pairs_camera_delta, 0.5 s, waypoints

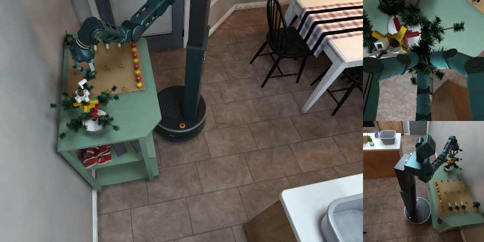R -439 -237 1137, -9 52 85, 96 -16 21, 18, tips 0 -16 151, 16 9 150, -15 9 151. Base. Camera 2048, 2 -53 -85

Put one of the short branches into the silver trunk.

position x=+11 y=+7 z=-4 rotation rx=+3.2 ry=-5.4 rz=-1.8 grip=-15 thumb thumb_x=+0 thumb_y=+13 thumb_z=-7 index index_x=-9 index_y=-8 index_z=-5 middle middle_x=+10 middle_y=-13 middle_z=-7 | base forward=+0 left=+0 turn_left=+0.0
